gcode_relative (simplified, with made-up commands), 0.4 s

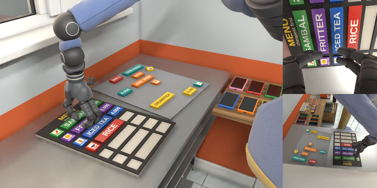R 455 -698 65, -1 2 -100, -59 80 2, 38, tips 0 -31 158, 15 30 161, -15 30 160. Base. Camera 494 177 661, -26 -83 -49, -95 30 0

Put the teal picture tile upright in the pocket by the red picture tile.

G91 G1 X-96.1 Y-36.4 Z4.3 A-0.4 B-0.1 C-13.8 S38.2
